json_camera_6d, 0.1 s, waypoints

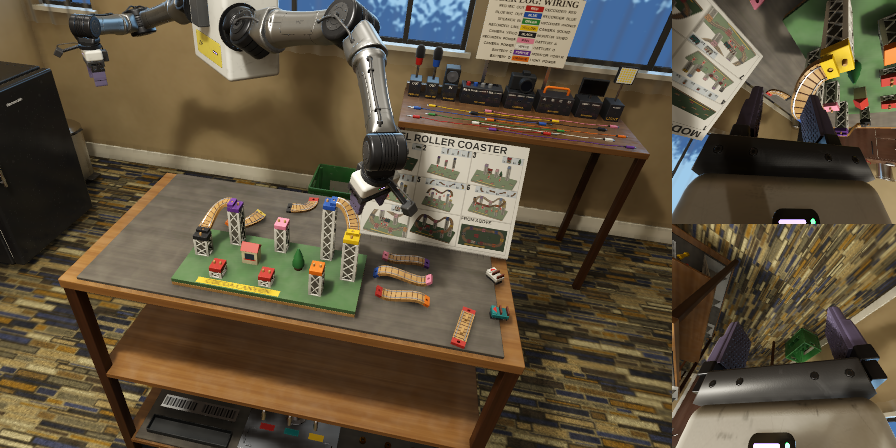R -849 -520 1619, -6 81 58, -55 -51 66, 94. L 71 -52 1033, -14 51 85, -85 38 -36, 48. Base. Camera 782, 6 -81 -58
{"right": {"position": [-0.849, -0.520, 1.619], "rotation": [-0.830, 0.283, -0.480, -0.554, -0.513, 0.655], "gripper": 0.094}, "left": {"position": [0.071, -0.052, 1.033], "rotation": [0.510, 0.771, -0.381, -0.850, 0.381, -0.364], "gripper": 0.048}, "base": [0.000, 0.000, 0.000]}

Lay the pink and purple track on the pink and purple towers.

{"right": {"position": [-0.849, -0.521, 1.619], "rotation": [-0.830, 0.284, -0.480, -0.554, -0.514, 0.655], "gripper": 0.094}, "left": {"position": [0.094, -0.048, 1.049], "rotation": [0.647, 0.664, -0.375, -0.752, 0.478, -0.454], "gripper": 0.048}, "base": [0.000, 0.000, 0.000]}
